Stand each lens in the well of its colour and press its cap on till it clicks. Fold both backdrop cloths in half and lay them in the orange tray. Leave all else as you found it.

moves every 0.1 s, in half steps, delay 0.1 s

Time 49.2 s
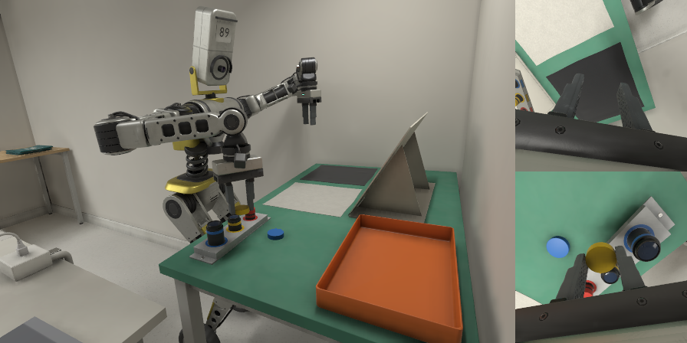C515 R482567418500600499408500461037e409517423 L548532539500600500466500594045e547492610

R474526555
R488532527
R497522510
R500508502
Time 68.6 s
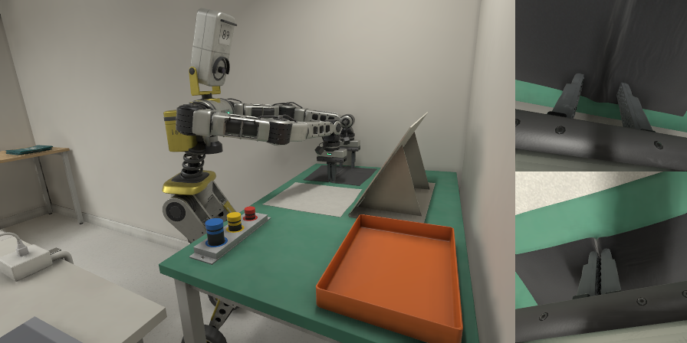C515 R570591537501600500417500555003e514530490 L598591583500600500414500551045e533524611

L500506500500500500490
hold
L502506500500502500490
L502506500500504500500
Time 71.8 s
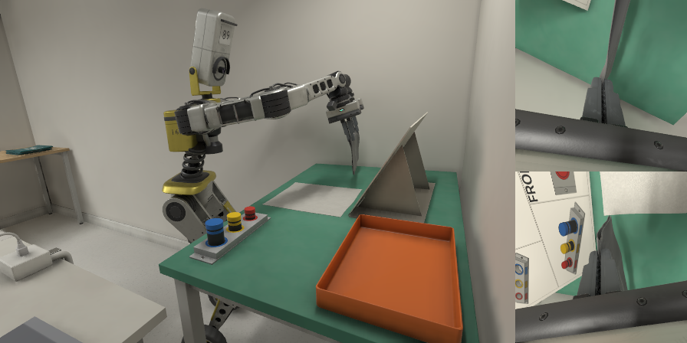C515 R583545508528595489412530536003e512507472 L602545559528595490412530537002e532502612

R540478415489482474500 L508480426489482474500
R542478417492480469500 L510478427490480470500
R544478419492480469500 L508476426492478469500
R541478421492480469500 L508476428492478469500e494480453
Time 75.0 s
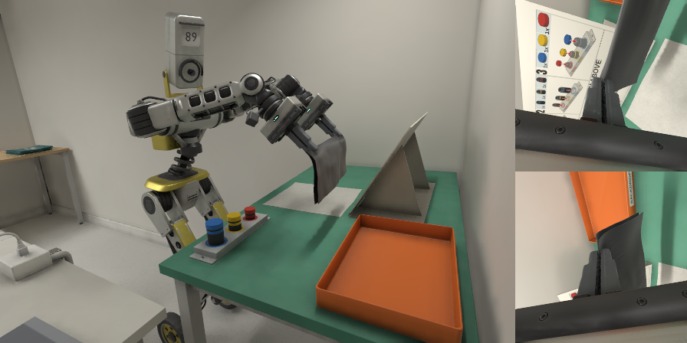C515 R525535413560571463439571537003e426510439 L553535460561571463439571536002e516497555

B470502419
B470502419
B470502420
L500498502500502500500 B470503420
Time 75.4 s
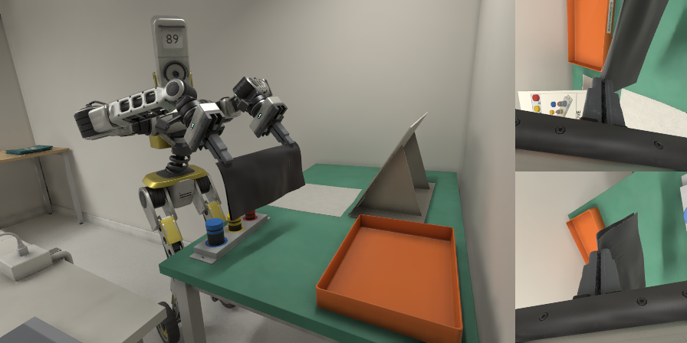C515 R469535399547571448452571552003e376510454 L509535436548571448452571552002e497497535

B471503421
B472502424
B473501428
B474501431
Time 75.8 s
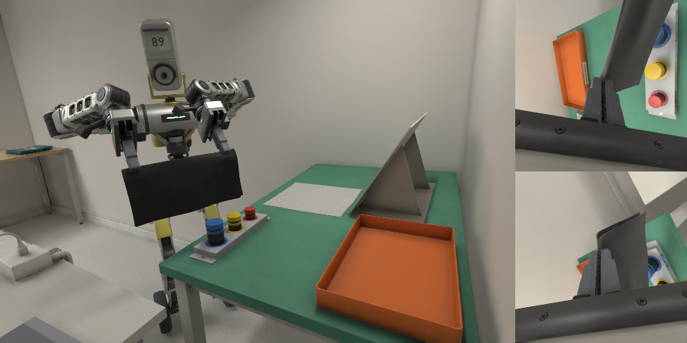C515 R425535399536571439464571561003e351510469 L472534427536571439464571561002e484497528

L502500500 B476502435
R502500500500500500500 B478502440
B480501446
B482500452
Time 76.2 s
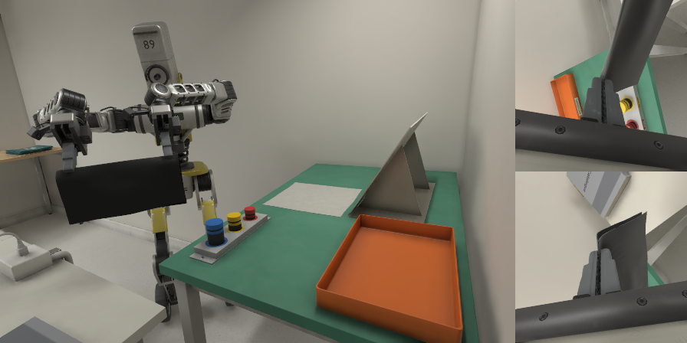C515 R382534409522571433478571567003e321510496 L434534426522571433478571567002e464497521

L502500500 B485500459
R502500498 B488501465
B490501472
B492500480
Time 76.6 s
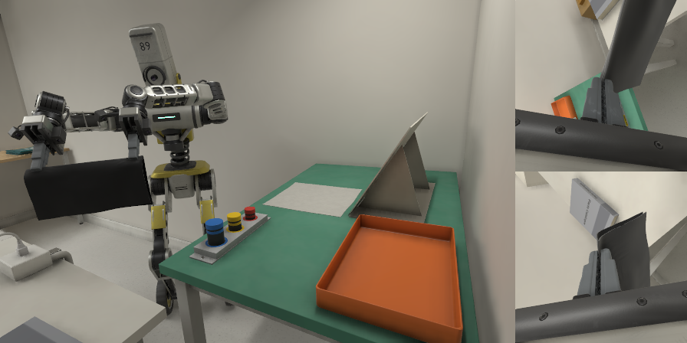C515 R362535416515571431485571569003e312510508 L416534428515571431485571569002e457497520

L502500500 B495500488
R502500498 L504500501500498500500
L504502499 B505500504
B513500512
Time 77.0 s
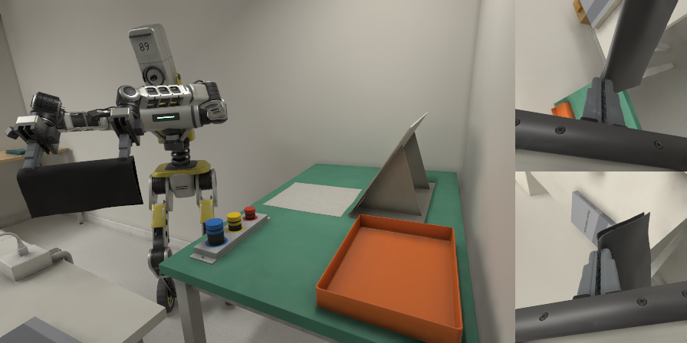C515 R358534418513571430487571569003e309510513 L412534429513570430486571569002e454497519

B521500520
B529500528
R504502499500498500500 L502500498 B536501535
B543502542
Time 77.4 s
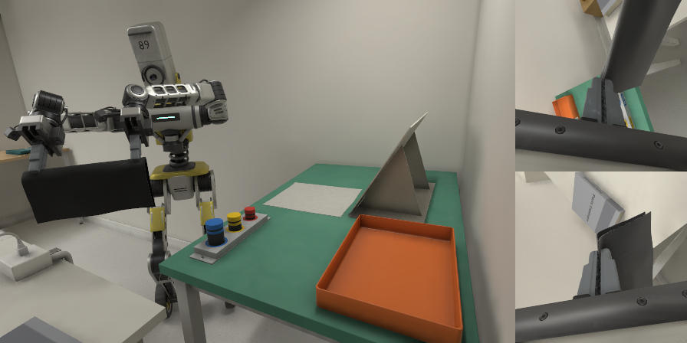C515 R375534404519571432481571568003e317510494 L427534418519570432481571568002e462497512

B550502548
L502502500 B555503553
L502502500 B560503558
R502500500 B563504561
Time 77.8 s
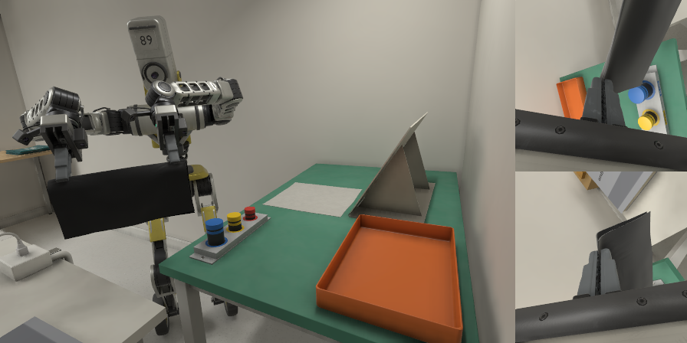C515 R411535379530571436470571564003e340510459 L460534403530570436470571564002e480497501

B566504564
B568504566
B568504566
R502500500 B568504565
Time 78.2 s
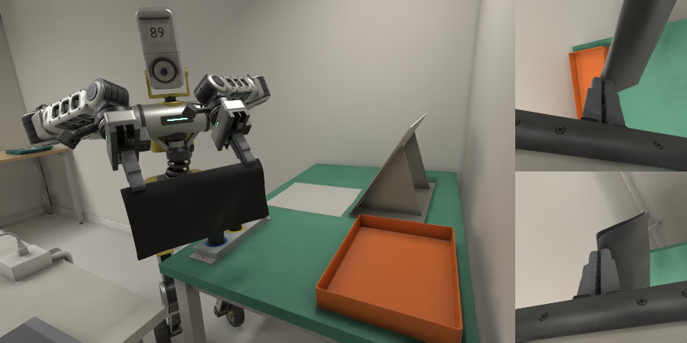C515 R461535357542571444457571557003e375510421 L505535390542571443458571557002e504497491

B566504564
B564504562
B560504559
B555503554
